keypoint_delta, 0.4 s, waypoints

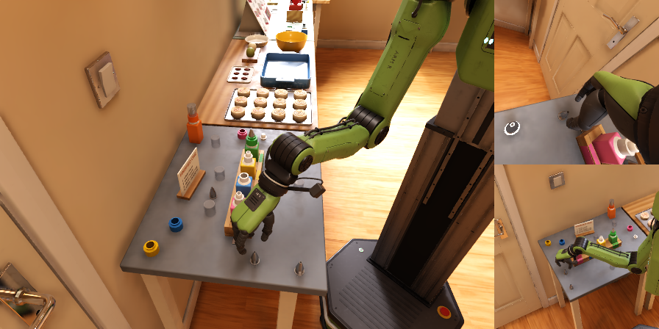R 3 589 417, 0 100 1, -82 0 -57, 27, tips 15 18 125, 15 76 126, 7 44 74, -10 40 65. Base. Camera 657, -1 65 76, 100 2 0

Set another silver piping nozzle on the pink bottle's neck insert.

R502510497496501497503501503t500500500i500500500m500500499r500500500 B500500500
